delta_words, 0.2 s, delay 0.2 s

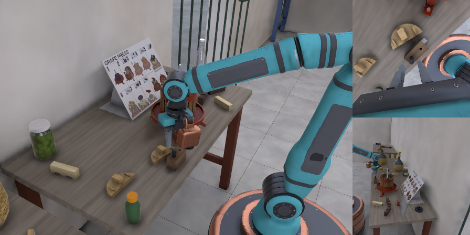R 21 719 938, 0 100 0, 89 0 46, 34. Camera 837, 2 55 84, 100 -4 0

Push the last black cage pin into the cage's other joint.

R down 24 away 1
